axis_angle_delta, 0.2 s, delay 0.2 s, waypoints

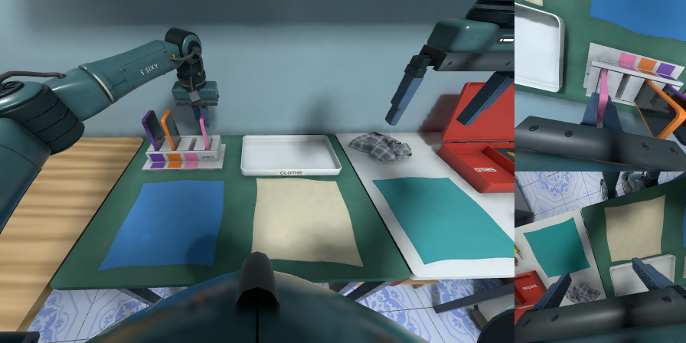R 390 -281 289, 0 0 -100, 0 100 0, 110. L 634 165 134, 13 0 -99, -3 100 0, 10. Base. Head 0 45. Camera 111 0 440, 71 0 -71, 0 -100 0

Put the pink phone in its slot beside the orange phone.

right position: 0.0 0.0 0.0
left position: 0.0 0.1 4.0; rotation: -0.37 0.27 -0.89 0.6; gripper: 0.0
base: -0.1 0.0 0.0
